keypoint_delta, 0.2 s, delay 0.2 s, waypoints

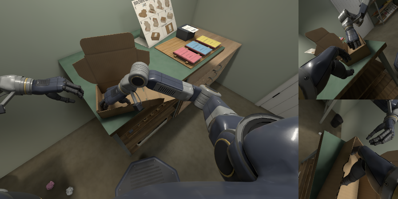R -158 464 295, -9 97 23, -96 -2 -27, 96, tips 14 -12 122, 24 106 124, 7 106 126, -10 40 66, -22 39 59. L -321 394 288, 35 92 14, -87 38 -32, 31, tips 15 -24 125, 24 -70 125, 7 -70 125, -10 -40 66, -22 -39 59. Base. Head -14 54. Camera 1298, 0 81 58, 100 0 0

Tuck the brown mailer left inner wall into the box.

R501508501496503497496499497t507503501i500490503m501513496r500499499l501500499 L497502500503499500496502497t500501499i499501500r500500499l500500500 B500500500 E501500
